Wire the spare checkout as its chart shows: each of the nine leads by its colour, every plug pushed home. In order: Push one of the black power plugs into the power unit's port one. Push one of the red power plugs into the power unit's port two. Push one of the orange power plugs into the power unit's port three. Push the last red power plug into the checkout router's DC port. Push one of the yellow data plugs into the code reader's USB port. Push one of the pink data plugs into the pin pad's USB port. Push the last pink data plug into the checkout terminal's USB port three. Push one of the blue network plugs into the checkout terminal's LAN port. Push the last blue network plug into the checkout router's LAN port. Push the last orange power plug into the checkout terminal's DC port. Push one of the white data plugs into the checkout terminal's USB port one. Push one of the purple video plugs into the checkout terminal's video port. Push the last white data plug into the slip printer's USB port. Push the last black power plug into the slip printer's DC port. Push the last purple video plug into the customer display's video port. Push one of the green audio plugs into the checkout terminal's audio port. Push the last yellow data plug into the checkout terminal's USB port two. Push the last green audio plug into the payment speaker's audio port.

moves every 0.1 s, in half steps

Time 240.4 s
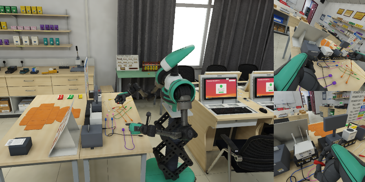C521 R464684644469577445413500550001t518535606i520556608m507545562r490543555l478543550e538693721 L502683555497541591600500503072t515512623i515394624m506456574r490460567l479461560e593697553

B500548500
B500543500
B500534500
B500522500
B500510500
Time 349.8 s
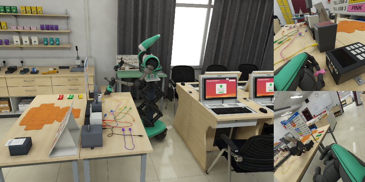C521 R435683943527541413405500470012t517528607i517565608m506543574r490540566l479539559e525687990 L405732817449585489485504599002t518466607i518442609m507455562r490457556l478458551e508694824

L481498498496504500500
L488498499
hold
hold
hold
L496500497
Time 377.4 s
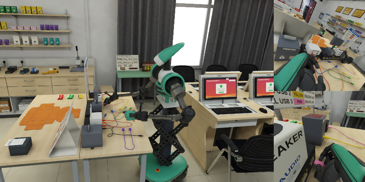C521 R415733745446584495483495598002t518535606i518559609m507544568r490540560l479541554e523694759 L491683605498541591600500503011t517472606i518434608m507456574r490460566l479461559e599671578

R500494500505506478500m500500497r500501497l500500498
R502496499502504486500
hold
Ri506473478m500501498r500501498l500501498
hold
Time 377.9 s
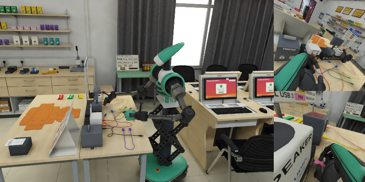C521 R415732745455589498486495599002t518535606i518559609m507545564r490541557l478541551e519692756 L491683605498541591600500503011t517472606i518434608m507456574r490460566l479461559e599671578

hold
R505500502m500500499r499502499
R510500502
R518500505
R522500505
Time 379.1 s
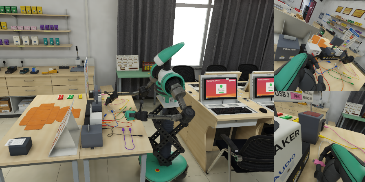C521 R420732746455589498486495599002t518535606i519559609m507545563r490543556l478542551e523694759 L491683605498541591600500503011t517472606i518434608m507456574r490460566l479461559e599671578

R487502495500498500500
R481502494498496501500
R482500495
R489498496
hold
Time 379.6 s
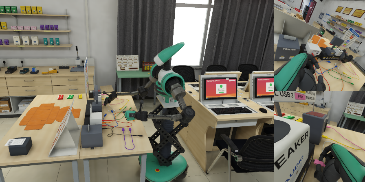C521 R417732745454589497484495599002t518535606i519559609m507545563r490543556l478542551e520693757 L491683605498541591600500503011t517472606i518434608m507456574r490460566l479461559e599671578

hold
hold
R500498500
R497498499
R492498497
R489498496
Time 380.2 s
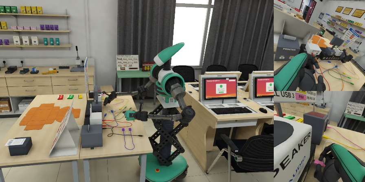C521 R416732744454589497484495599002t518535606i519559609m507545563r490543556l478542551e520693756 L491683605498541591600500503011t517472606i518434608m507456574r490460566l479461559e599671578

R488498497500504500500
R488498499500510500500
R486496498501514502500
R483496497501516502500
R482498495500514500500
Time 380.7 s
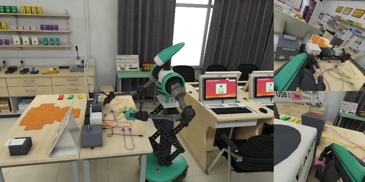C521 R414732744454589502494495600002t515536606i518560609m507545563r490543556l478542551e516690752 L491683605498541591600500503011t517472606i518434608m507456574r490460566l479461559e599671578

R481496494498512501500t505525482i506473477
R479496494501508502500
R479496497501506502500
R483498497
hold
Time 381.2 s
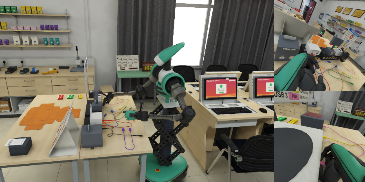C521 R412732744454589505500495600001t513536605i518560609m507545563r490543556l478542551e513688748 L491683605498541591600500503011t517472606i518434608m507456574r490460566l479461559e599671578

hold
hold
R490498498t505514492i503484490 L489504501497494499500t500495500i500506499
R496496500t501500500i500499500 L484508503493486499500
Rt500499500i500501500 L477514507488476497500i500505500
R497494499t500498500i500502500 L470516508485466496500i500503500
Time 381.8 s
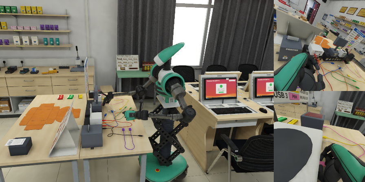C521 R412732744454589504500495600002t513536605i518561609m507545563r490543556l478542551e513688749 L488685606490546588599499512004t517467606i518439608m507456574r490460566l479461559e601670578

R500492500t500497500i500502500 L467518509480458496500
R504490500t500497500i500503500 L465520510479454493500t500499500i500501500
R505486502t502496500i500504499m500499504r500499504l500499503 L466520512479454493500t501496498i501506497m500500499r500500499l500500499
R508482503t503497501i499502499m500499506 L467516514481458494500t500499500i500501500m500500501r500500501l500500501e488456475
R510480502500498500500t504497501m500500506r500498507l501498506 L469514513485462492500i500499500r500500501e479514499
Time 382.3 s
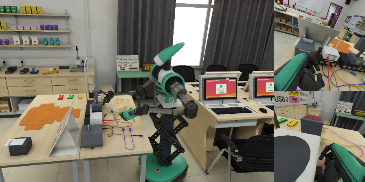C521 R413729744454589504500495600009t514531605i518565608m507544566r490542559l478541553e514689749 L479691608463561570588499548000t518464605i519444606m507456573r490460565l479461559e602658572

R512476501m500500506l500499504 L467514509485462492500t500501501r500500501l500500501e471568523
R520456504499494503500m500500505r500501503l500500503 L461520510480454487500e450608544
R531432505500486504500t501500500m500499504r500500502l500500502e524514546 L452524512478442482500e418618555
R544414508499478507500r500500502e535516563 L445522515481436478500
R552402510497472508500e540514569 L444522518482436477500
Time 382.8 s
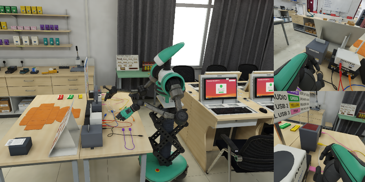C521 R419715744451587499491495599010t517529606i517565608m507543573r490541564l478539558e520692758 L467697610447575540559499581001t518465606i518441607m507456575r490460566l478461560e586681583

R557396512496468511500l501500501e544510572 L445524520483436475500
R559392511496464511500r500499501l501500501e542504573 L449524518487438473500
R559404511494458512500m500500501e550498576 L455522517491446473500
R557422512491454513500 L463520516493456477500
R554444511490448516500 L475512512497468484500
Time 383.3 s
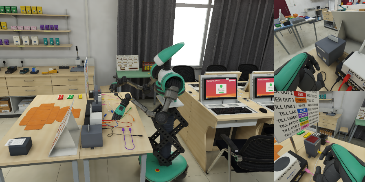C521 R434690747445581478458497591010t517530606i517565608m507543574r490540566l479539559e533693777 L455703613454588506513500599001t518465606i518441607m507456575r490460566l478461560e553691602

R554466510488442517500 L484508508499480489500
R553482508483436515500 L493504503499490494500
R550494507480432514500
R548498508477432513500
R548500508477434511500
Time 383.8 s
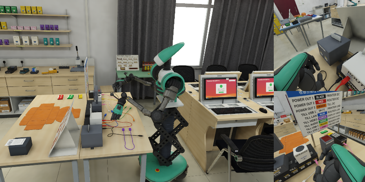C521 R446685747457570443419498559010t517530606i517565608m507543574r490540566l479539559e559687796 L453704614458591501503500600001t518465606i518441607m507456575r490460566l478461560e547691607

R545500511476436510500e559470529
R542500513474436506500e532488511
R541500511475436503500e505498502
R542500509476436501500
R539498508477442498500
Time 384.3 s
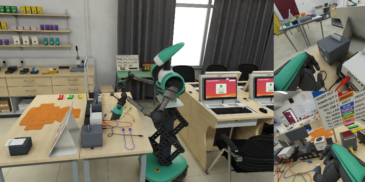C521 R461684747500551414400500500010t517530606i517565608m507543574r490540566l479539559e566683800 L453704614458591501503500600001t518465606i518441607m507456575r490460566l478461560e547691607

R533498508480450496500
R525500506485462496500
R517500503490474498500
R507500501495486498500
R503500501
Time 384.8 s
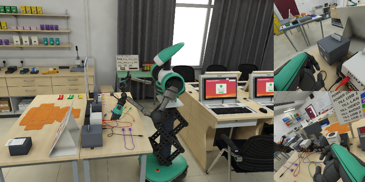C521 R468683748527541413404500471010t517530606i517565608m507543574r490540566l479539559e560683800 L453705614458591501503500600001t518465606i518441607m507456575r490460566l478461560e547691607

hold
hold
hold
B500497500
B500490500
B500481500
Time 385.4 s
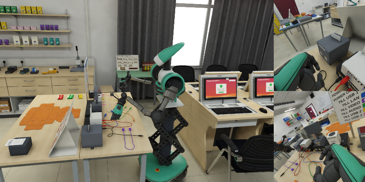C521 R468683749527541413405500470010t517530606i517565608m507543574r490540566l479539559e560683801 L453705615458591502503500600001t518465606i518441607m507456575r490460566l478461560e547691608

B500473500
B500465500
B500458500
B500453500
B500448500
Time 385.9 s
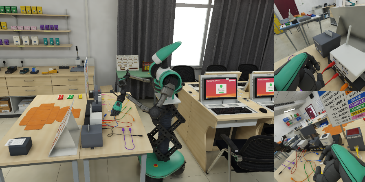C521 R465683768527541413405500470010t517530606i517565608m507543574r490540566l479539559e556683820 L449705634458591501503500600001t518465606i518441607m507456575r490460566l478461560e544691627

B500444500
B500442500
B500442500
B500442500
B500443500
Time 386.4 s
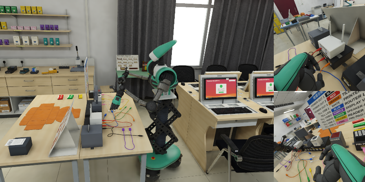C521 R460684798527540413405500470010t517530606i517565608m507543574r490540566l479539559e552683849 L444705664458591501503500600001t518465606i518441607m507456575r490460566l478461560e539691656

B500446500
B500451500
B500457500
B500463500
B500471500
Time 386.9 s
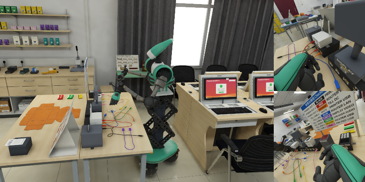C521 R456684822527540413405500470010t517530606i517565608m507543574r490540566l479539559e547683873 L440704688458591501503500600001t518465606i518441607m507456575r490460566l478461560e535691680

B500479499
B500488499
hold
hold
hold
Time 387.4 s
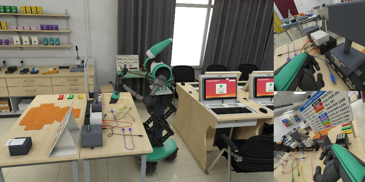C521 R455684828527540413405500470010t517530606i517565608m507543574r490540566l479539559e547683879 L439704694458591501503500600001t518465606i518441607m507456575r490460566l478461560e534691686

hold
hold
L492506502
L484516499
L469530495500502500500
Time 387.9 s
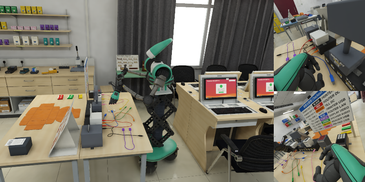C521 R455683828527540413405500470010t517530606i517565608m507543574r490540566l479539559e547683879 L438706694458591501504500600001t518465606i518441607m507456575r490460566l478461560e533691687

L457542494
L448556494500504500500
L445568496
L452572497501504502500
L462570499
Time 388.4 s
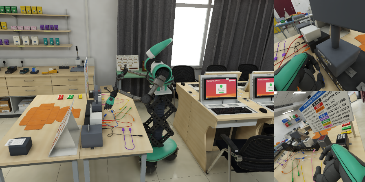C521 R455683828527541413405500470010t517530606i517565608m507543574r490540566l479539559e547683879 L425721693458591503506500600001t518465606i518441607m507456575r490460566l478461560e528690692

L477560498e490498512
L488548499
L497534499
L500522500
L500510500
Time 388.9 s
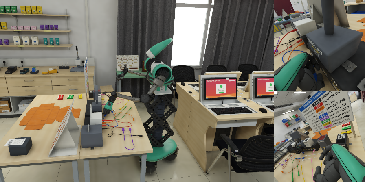C521 R455683828527541413405500470010t517530606i517565608m507543574r490540566l479539559e547683879 L422733692458591503507500600001t518465606i518441607m507456575r490460566l478461560e527690694

hold
hold
hold
L501502502
L501506502
L500512504499500498500
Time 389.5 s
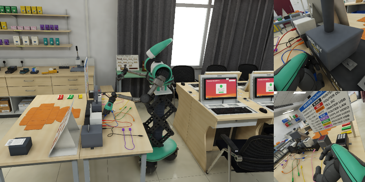C521 R455683828527540413405500470010t517530606i517565608m507543574r490540566l479539559e547683879 L422734693458591503507500600001t518465606i518441607m507456575r490460566l478461560e527690694

L502514504
L505512502499502498500
L512512501500502496500
L520506499500504496500
L524502499500506496500
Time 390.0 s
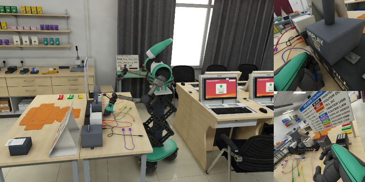C521 R455683828527540413405500470010t517530606i517565608m507543574r490540566l479539559e547683879 L424737693460592503508500600001t518465606i518441607m507456575r490460566l478461560e528691694

L529500499500506496500
L529498499501506497500
L529500499498506496500
L526500499498506496500
L520500499501506497500
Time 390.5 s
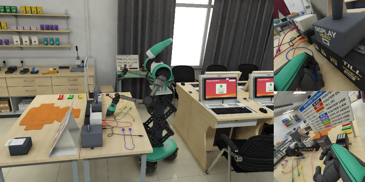C521 R455683828527540413405500470010t517530606i517565608m507543574r490540566l479539559e547683879 L432737693464593505514501599001t518465606i518441607m507456575r490460566l478461560e534693690

L513500500501504497500
L507500501
hold
hold
L499494498500502500500t500503500i499497500
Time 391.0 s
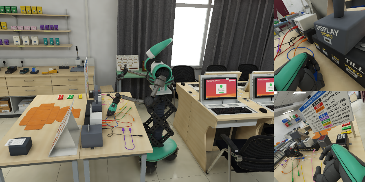C521 R455683828527540413405500470010t517530606i517565608m507543574r490540566l479539559e547683879 L433737693465593506516500599001t518465606i518441607m507456575r490460566l478461560e536694689

L499488498500506500500t500508500i499492500
L499480498501516502500e508492476
L499476498501526502500e517490463
L502482499502542504500e532488451
L506490499503556505500e547484442
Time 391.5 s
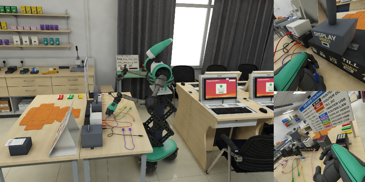C521 R455684828527540413405500470010t517530606i517565608m507543574r490540566l479539559e547683879 L433733693466593514539500592013t518473606i517433607m507456575r490460566l478461560e539692682

L511494499505566506500e553476434
L513496498505570506500e549466432
L511500499507570505500e538458433
L509500500507572505500
L507500501508572503500
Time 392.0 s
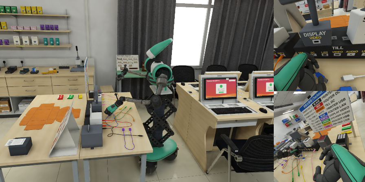C521 R455683828527540413405500470010t517530606i517565608m507543574r490540566l479539559e547683879 L436732694478590537585500552013t518473606i517433607m507456575r490460566l478461560e550683666

L504500498508572503500
L503500496510570502500
L500500496510566502500
L498500496510564502500
L498500501510562502500
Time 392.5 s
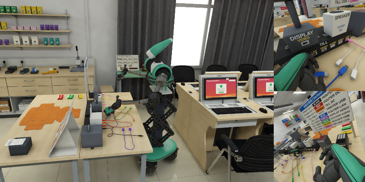C521 R455683828527541413405500470010t517530606i517565608m507543574r490540566l479539559e547683879 L437733694503587549600499495013t518473606i517433607m507456575r490460566l478461560e543674660

L501498502508550503500
L502498504505536502500
L501498502502518499500
L500498500
hold
L502500499500500500500
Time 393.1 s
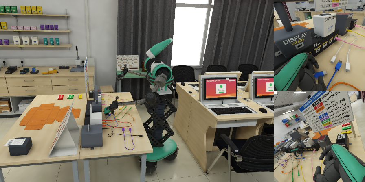C521 R455683828527541413405500470010t517530606i517565608m507543574r490540566l479539559e547683879 L438732694513586550596500474013t518473606i517433607m507456575r490460566l478461560e536675665

L500500500
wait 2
L499504498500496500500
L497508499500492500500
L497510499500490500500
L497510499500492500500
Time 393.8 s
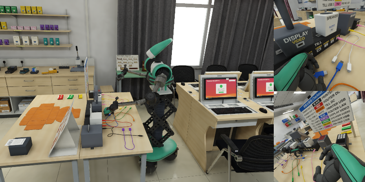C521 R455683828527541413405500470010t517530606i517565608m507543574r490540566l479539559e547683879 L437734694511586550598500478013t518473606i517433607m507456575r490460566l478461560e537676665

L497512499500494500500
L498512501
L500510500
L500508500
L500506500
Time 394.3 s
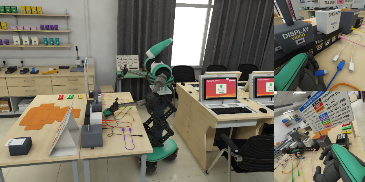C521 R455683828527541413405500470010t517530606i517565608m507543574r490540566l479539559e547683879 L437737694510586550598500480013t518473606i517433607m507456575r490460566l478461560e537677666

L500506500
L500506500
L500506500
L500506500
L500508500
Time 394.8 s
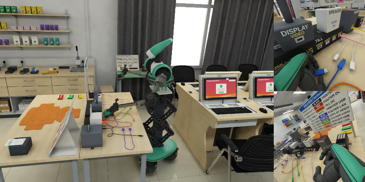C521 R455683828527541413405500470010t517530606i517565608m507543574r490540566l479539559e547683879 L437738694510586550598500481013t518473606i517433607m507456574r490460566l478461560e536677667

L500500500m499500500
hold
hold
hold
hold
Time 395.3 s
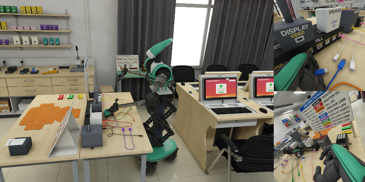C521 R455683828527540413405500470010t517530606i517565608m507543574r490540566l479539559e547683879 L437738694510586550598500481013t518473606i517433607m506456574r490460566l478461560e536678667

hold
hold
Lt500499500i500501500
Lt500495500i500505500
L501500502
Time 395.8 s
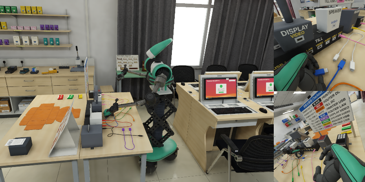C521 R455683828527541413405500470010t517530606i517565608m507543574r490540566l479539559e547683879 L437738694510586550598500481011t518472606i517434607m506456574r490460566l478461560e536677667

Li501505500
Lt500498500i501505500
Lt499500500i501505500
Lt500504500i500505500
Lt501494497i501507496r500500499l501500499
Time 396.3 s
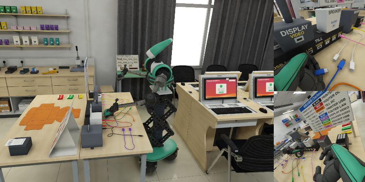C521 R455683828527540413405500470010t517530606i517565608m507543574r490540566l479539559e547683879 L437738694510586550598500481006t517469606i518441608m506457574r490460566l478461560e536678667

Lt502481491i503516490m500500497r500500497l501500497
Lt504472483i506523482
Lt504472482i506524481m501500497r500500497l501500497
Lt503475485i505522484m501500497r500500497l501500497
Lt501479487i504519487m500500497r500500497
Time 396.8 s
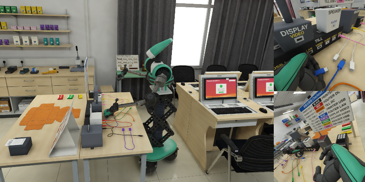C521 R455683828527540413405500470010t517530606i517565608m507543574r490540566l479539559e547683879 L437738694510586550598500480003t520467607i518441608m507456570r490460562l479461556e536678667

Lt500484491i503515491m500500497r500500497l500500498
Lt500486492i503514492m500500497r500500497l500500498
Lm500500497l500500498
L500500500m500500497r500499497l500499498
L500496500
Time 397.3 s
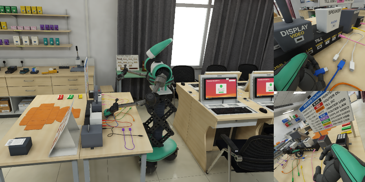C521 R455683828527540413405500470010t517530606i517565608m507543574r490540566l479539559e547683879 L437738694510586550598500480003t519467607i518441608m507456565r491460558l479460553e536678666

L500492500m500499498l500499499
L502480499500498500500r499499499l500499499
L503468501
L507452501500494500500
L512436503500490500500t499486492m500499499r500498499l500499499
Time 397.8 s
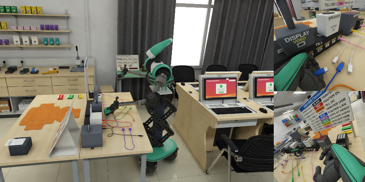C521 R455683828527540413405500470010t517530606i517565608m507543574r490540566l479539559e547683879 L437732694509586550598500483004t519467607i518441608m507455563r490459556l478459551e539675663

L517422503500482500500i503514491
L521416506500476500500t500483490i504517489
L521422506500468500500t501480487i504519486
L518434505502462499500t502477485i505522484
L513450505502454499500t503475483i506524482
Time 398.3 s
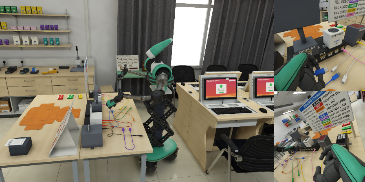C521 R455683828527540413405500470010t517530606i517565608m507543574r490540566l479539559e547683879 L442712695496586551600500507004t518467607i518441609m506454562r490457556l478458550e550666653

L509466505502448499500t503473480i506526479
L503478507500446500500
L501484506500444500500t502472479
L500488504500442500500
L500490504500440500500
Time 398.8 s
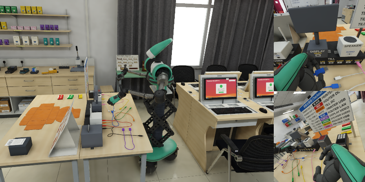C521 R455683828527540413405500470010t517530606i517565608m507543574r490540566l479539559e547683879 L442706697473586544585500552004t520466607i518441609m506454562r490457556l478458550e554666652

L501494506500440500500
L501496506500440500500e470544535
L501500506499440498500
L501502506499440498500
L502506508499440498500
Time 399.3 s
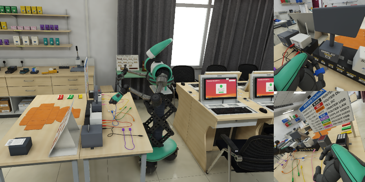C521 R455683828527541413405500470010t517530606i517565608m507543574r490540566l479539559e547683879 L442705697454585525547500588004t520466607i518441609m506454562r490457556l478458550e547678662

L502508508499442498500
L502508508499442498500
L502508508499442498500e445526560
L499516507499450498500e451518555
L494522505499458498500e459514549
